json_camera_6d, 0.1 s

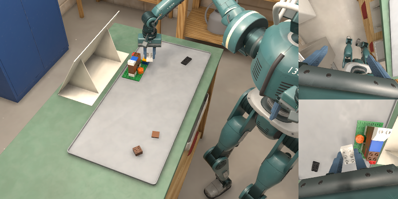R 2 -218 1518, 0 68 74, -100 -2 2, 30. L 396 84 848, 0 67 74, -56 -61 56, 110. Base. Camera 1089, 0 -67 -74
{"right": {"position": [0.002, -0.218, 1.518], "rotation": [-0.026, 0.737, -0.675, -1.000, -0.020, 0.017], "gripper": 0.030}, "left": {"position": [0.396, 0.084, 0.848], "rotation": [-0.826, 0.417, -0.378, -0.563, -0.610, 0.557], "gripper": 0.110}, "base": [0.000, 0.000, 0.000]}

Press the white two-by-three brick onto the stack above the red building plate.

{"right": {"position": [-0.028, -0.244, 1.516], "rotation": [-0.191, 0.725, -0.662, -0.982, -0.136, 0.134], "gripper": 0.000}, "left": {"position": [0.396, 0.084, 0.848], "rotation": [-0.826, 0.418, -0.378, -0.563, -0.610, 0.557], "gripper": 0.110}, "base": [0.000, 0.000, 0.000]}
